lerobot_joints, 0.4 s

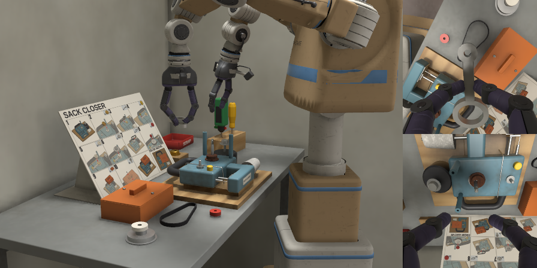R joints 120 -3 -110 119 -70 8 147, 322 -100 243, 22 -12 -97, 47 88 0, 49, tips 0 -33 146, 0 32 147. L joints 112 7 -114 83 -71 23 -3, 429 129 243, 0 -1 -100, 98 21 0, 6, tips 0 11 145, 0 -12 146. Torso joints 599. Base. Camera 366 1439 512, 0 -97 -23, -100 0 0
{"right_j1.pos": 120.5, "right_j2.pos": -2.9, "right_j3.pos": -110.2, "right_j4.pos": 119.2, "right_j5.pos": -69.9, "right_j6.pos": 8.4, "right_j7.pos": 147.0, "right_grip.pos": 39, "right_thumb_x.pos": 0.0, "right_thumb_y.pos": -32.9, "right_thumb_z.pos": 145.7, "right_index_x.pos": 0.0, "right_index_y.pos": 32.5, "right_index_z.pos": 146.7, "left_j1.pos": 111.6, "left_j2.pos": 7.1, "left_j3.pos": -114.3, "left_j4.pos": 82.8, "left_j5.pos": -70.8, "left_j6.pos": 23.4, "left_j7.pos": -2.8, "left_grip.pos": 5, "left_thumb_x.pos": 0.0, "left_thumb_y.pos": 10.8, "left_thumb_z.pos": 144.8, "left_index_x.pos": 0.0, "left_index_y.pos": -11.6, "left_index_z.pos": 145.9, "t1.pos": 599.3, "forward.pos": 0.0, "left.pos": 0.0, "turn_left.pos": 0.0}

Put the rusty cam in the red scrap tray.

{"right_j1.pos": 120.5, "right_j2.pos": -2.9, "right_j3.pos": -110.1, "right_j4.pos": 119.4, "right_j5.pos": -69.9, "right_j6.pos": 8.4, "right_j7.pos": 147.2, "right_grip.pos": 39, "right_thumb_x.pos": 0.0, "right_thumb_y.pos": -33.3, "right_thumb_z.pos": 145.8, "right_index_x.pos": 0.0, "right_index_y.pos": 32.2, "right_index_z.pos": 146.2, "left_j1.pos": 111.7, "left_j2.pos": 7.1, "left_j3.pos": -114.3, "left_j4.pos": 82.9, "left_j5.pos": -70.9, "left_j6.pos": 23.4, "left_j7.pos": -2.7, "left_grip.pos": 0, "left_thumb_x.pos": 0.0, "left_thumb_y.pos": -19.1, "left_thumb_z.pos": 126.2, "left_index_x.pos": 0.0, "left_index_y.pos": 31.6, "left_index_z.pos": 113.9, "t1.pos": 599.3, "forward.pos": 12.3, "left.pos": -9.1, "turn_left.pos": 4.6}
